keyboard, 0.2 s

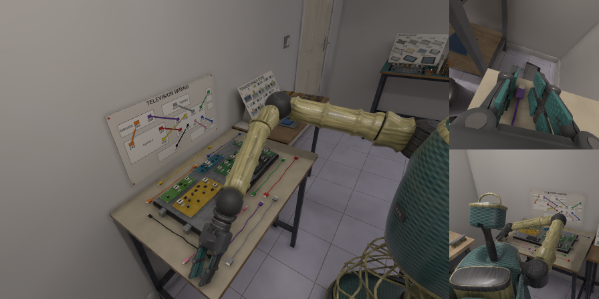R -118 688 361, -42 70 -58, -81 0 58, 27. Base. Camera 718, -4 55 83, 100 7 0

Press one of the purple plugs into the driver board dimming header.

> d1 r4 w1
